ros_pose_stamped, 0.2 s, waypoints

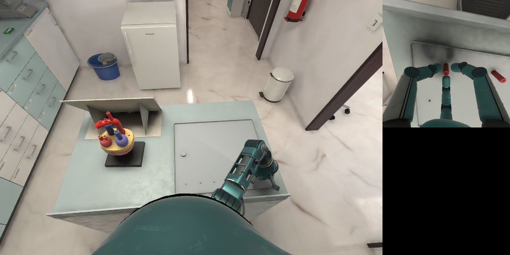R 382 -335 898, 0 0 -100, 37 93 0, 23, tips 0 -20 152, 18 10 152, -17 10 152. Base. Head -5 54. Camera 102 -6 1721, 58 -5 -81, -9 -100 0
pose: {position: {x: 0.3815, y: -0.3352, z: 0.8983}, orientation: {x: -0.188, y: -0.982, z: 0.000, w: 0.002}}
gripper: {position: 0.0230}
thumb: {thumb_x: 0.0000, thumb_y: -0.0196, thumb_z: 0.1519}
index: {index_x: 0.0175, index_y: 0.0101, index_z: 0.1519}
middle: {middle_x: -0.0169, middle_y: 0.0098, middle_z: 0.1522}
base: {forward: 0.0000, left: 0.0000, turn_left: 0.000}
head: {pan: -0.086, tilt: 0.951}

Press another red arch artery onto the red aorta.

pose: {position: {x: 0.3816, y: -0.3354, z: 0.8942}, orientation: {x: -0.189, y: -0.982, z: 0.000, w: 0.001}}
gripper: {position: 0.0234}
thumb: {thumb_x: 0.0000, thumb_y: -0.0205, thumb_z: 0.1519}
index: {index_x: 0.0180, index_y: 0.0105, index_z: 0.1519}
middle: {middle_x: -0.0168, middle_y: 0.0094, middle_z: 0.1522}
base: {forward: -0.0001, left: 0.0000, turn_left: 0.000}
head: {pan: -0.083, tilt: 0.951}
